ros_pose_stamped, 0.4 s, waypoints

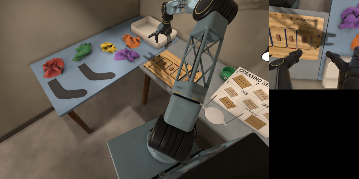R 763 -437 216, 1 0 -100, 95 32 1, 78, tips 0 -52 176, 30 124 157, 0 50 178, -30 121 160. Base. Head -25 56. Camera 4 173 922, 50 -23 -83, -42 -91 0
pose: {position: {x: 0.7629, y: -0.4373, z: 0.2162}, orientation: {x: 0.585, y: 0.811, z: 0.002, w: 0.004}}
gripper: {position: 0.0781}
thumb: {thumb_x: 0.0000, thumb_y: -0.0516, thumb_z: 0.1760}
index: {index_x: 0.0303, index_y: 0.1242, index_z: 0.1574}
middle: {middle_x: 0.0000, middle_y: 0.0498, middle_z: 0.1781}
ring: {ring_x: -0.0303, ring_y: 0.1208, ring_z: 0.1604}
base: {forward: 0.0000, left: 0.0000, turn_left: 0.000}
head: {pan: -0.437, tilt: 0.983}

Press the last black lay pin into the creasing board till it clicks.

pose: {position: {x: 0.7534, y: -0.4483, z: 0.2234}, orientation: {x: 0.585, y: 0.811, z: 0.001, w: 0.002}}
gripper: {position: 0.0799}
thumb: {thumb_x: 0.0000, thumb_y: -0.0523, thumb_z: 0.1760}
index: {index_x: 0.0303, index_y: 0.1245, index_z: 0.1576}
middle: {middle_x: 0.0000, middle_y: 0.0503, middle_z: 0.1781}
ring: {ring_x: -0.0303, ring_y: 0.1253, ring_z: 0.1561}
